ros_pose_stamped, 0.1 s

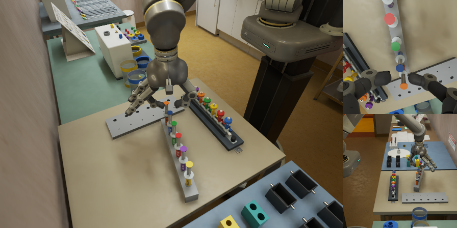R 587 190 173, -1 0 -100, 95 -33 -1, 29, tips 0 -28 158, 30 124 157, 0 25 160, -30 124 157. Base. Camera 727 634 599, -22 -68 -70, -94 34 -4
pose: {position: {x: 0.5874, y: 0.1900, z: 0.1731}, orientation: {x: -0.814, y: -0.581, z: 0.003, w: 0.001}}
gripper: {position: 0.0295}
thumb: {thumb_x: 0.0000, thumb_y: -0.0276, thumb_z: 0.1576}
index: {index_x: 0.0303, index_y: 0.1243, index_z: 0.1571}
middle: {middle_x: 0.0000, middle_y: 0.0252, middle_z: 0.1597}
ring: {ring_x: -0.0303, ring_y: 0.1244, ring_z: 0.1567}
base: {forward: 0.0000, left: 0.0000, turn_left: 0.000}

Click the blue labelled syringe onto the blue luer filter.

pose: {position: {x: 0.5905, y: 0.1926, z: 0.1656}, orientation: {x: -0.814, y: -0.580, z: -0.001, w: 0.001}}
gripper: {position: 0.0296}
thumb: {thumb_x: 0.0000, thumb_y: -0.0274, thumb_z: 0.1574}
index: {index_x: 0.0303, index_y: 0.1239, index_z: 0.1577}
middle: {middle_x: 0.0000, middle_y: 0.0250, middle_z: 0.1596}
ring: {ring_x: -0.0303, ring_y: 0.1238, ring_z: 0.1574}
base: {forward: 0.0002, left: 0.0000, turn_left: 0.000}
